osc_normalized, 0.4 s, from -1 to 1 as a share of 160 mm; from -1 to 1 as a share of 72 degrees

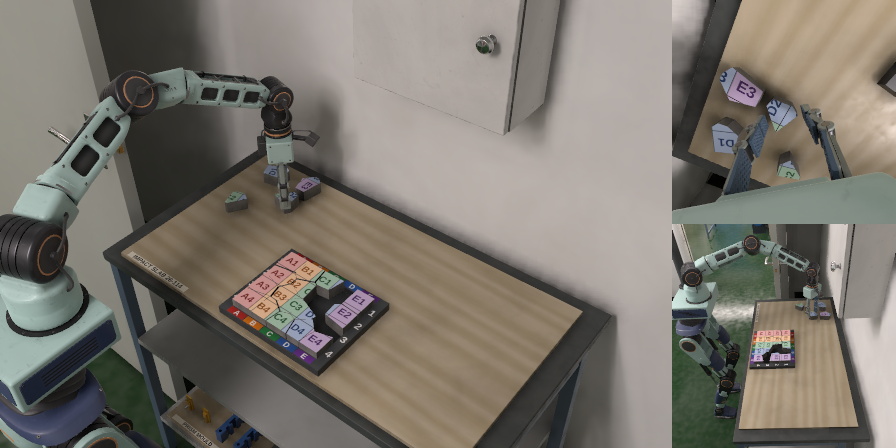R 687 18 883, 1 0 -100, -71 -71 -1, 60. Base. Camera -402 -1083 2094, 58 50 -65, 63 -77 -3

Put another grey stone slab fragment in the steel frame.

[0.000, 0.001, -0.013, 0.000, 0.000, 0.000, 0.48, 0.000, 0.000, 0.000]
